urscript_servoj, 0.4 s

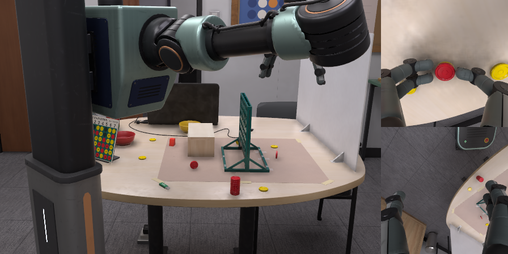R joints 32 96 133 -64 109 136, 305 -364 432, 0 0 -100, 0 100 0, 126, tips 0 -75 146, 12 74 147, -12 74 147. L joints 16 54 43 54 -77 -34, 375 701 8, 0 -1 -100, -100 -8 0, 32, tips 0 25 129, 12 -24 130, -12 -24 130. Torso joints 698. Base. Camera -533 -831 570, 69 66 -28, 69 -72 0
servoj([0.5537, 1.6711, 2.3193, -1.1101, 1.9046, 2.3691]) # right
rq_move(0) # right
set_thumb([0.000, -0.075, 0.146]) # right
set_index([0.012, 0.074, 0.147]) # right
set_middle([-0.012, 0.074, 0.147]) # right
servoj([0.2735, 0.9434, 0.7429, 0.9350, -1.3382, -0.5851]) # left
rq_move(191) # left
set_thumb([0.000, 0.025, 0.129]) # left
set_index([0.012, -0.024, 0.130]) # left
set_middle([-0.012, -0.024, 0.130]) # left
set_torso([0.698])
set_base([0.000, 0.000, 0.0000])

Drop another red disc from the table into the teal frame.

servoj([0.2764, 0.9394, 0.7357, 0.9297, -1.3333, -0.5884]) # left
rq_move(206) # left
set_thumb([0.000, 0.021, 0.129]) # left
set_index([0.012, -0.019, 0.130]) # left
set_middle([-0.012, -0.020, 0.130]) # left
set_base([0.000, 0.000, -0.0001])
